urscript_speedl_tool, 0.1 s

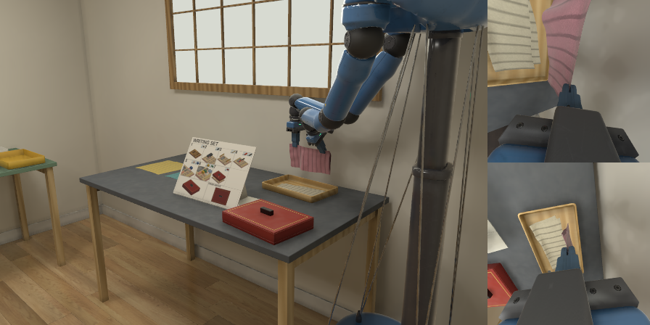R 260 437 2083, 0 100 0, 72 0 69, 2. L 376 440 1952, 41 82 39, 59 -57 57, 2. Base. Camera 654, 0 25 97, 100 2 0

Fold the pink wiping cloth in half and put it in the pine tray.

speedl(in_tool([0.001, 0.001, 0.093, 0.00, 0.00, 0.00]), a=5) # right
rq_move(254) # right
speedl(in_tool([-0.001, -0.055, 0.074, 0.00, 0.00, 0.00]), a=5) # left
rq_move(255) # left
set_base([0.000, 0.000, 0.00])
